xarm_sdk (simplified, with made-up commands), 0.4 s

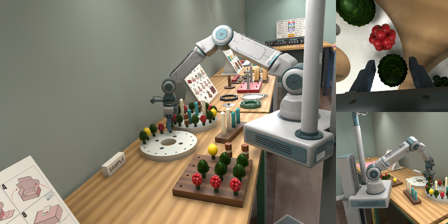R 559 355 64, 5 8 -100, 80 -60 -1, 54. Base. Camera -548 968 559, 83 -46 -31, -52 -85 -12
arm.set_servo_cartesian([559.2, 354.8, 63.9, -179.7, -5.4, 52.8])
arm.set_gripper_position(417)
base.move(0.0, 0.0, 0.0)

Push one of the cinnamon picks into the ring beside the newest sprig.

arm.set_servo_cartesian([559.8, 354.2, 69.1, -179.7, -5.4, 52.8])
base.move(-0.1, 0.0, 0.0)
